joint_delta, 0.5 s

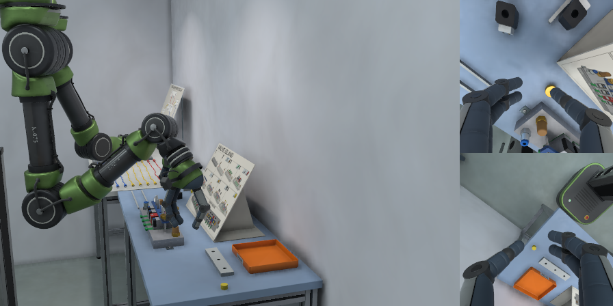R joints 18 -6 136 -17 -93 -160, 403 -361 1040, 0 0 -100, -71 70 0, 35, tips 0 -27 145, 12 25 147, -12 25 147. L joints 39 20 76 40 -94 94, 522 486 886, 0 0 -100, 64 -77 0, 41, tips 0 29 145, 12 -29 147, -12 -28 147. Torso joints 708. Base. Camera 171 -1487 1453, 29 94 -21, 96 -29 0

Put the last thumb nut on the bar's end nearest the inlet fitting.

R492498504494497504501t500500501i500500500m500500500 L504504492503501495501t500500500i500500500m500500500 B500443501
